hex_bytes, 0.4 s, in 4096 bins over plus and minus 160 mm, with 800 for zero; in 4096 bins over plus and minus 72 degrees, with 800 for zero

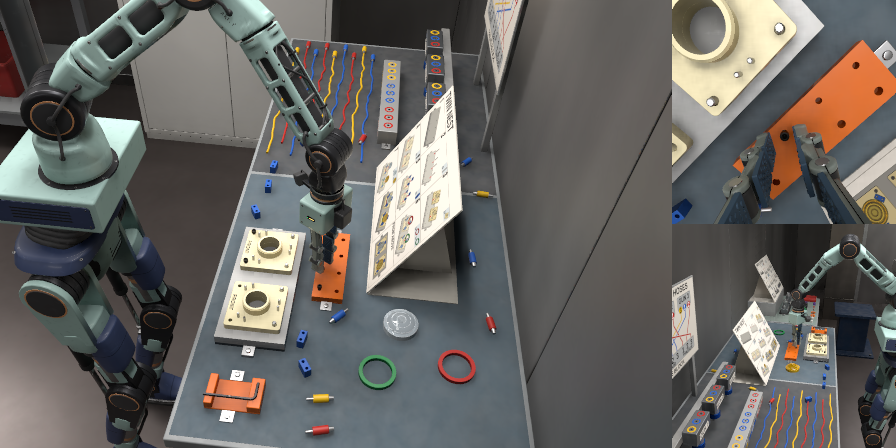R 15 945 859, -1 100 0, 58 1 81, 22. Base. Camera 1001, 3 70 71, 100 -4 0

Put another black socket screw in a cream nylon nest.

80780F88C800800800D6C800800800
